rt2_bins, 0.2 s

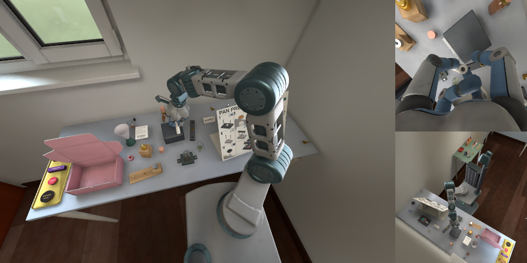R 486 216 977, 11 15 -98, 36 -93 -10, 15, tips 0 -18 157, 39 0 158, 0 16 160, 24 0 98. Base. Head -6 54. Camera 12 156 1554, 58 -6 -81, -10 -100 0

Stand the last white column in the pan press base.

0 138 102 131 120 129 101 254 128 128 128 128 128 128 128 128 128 128 128 128 128 128 128 128 128
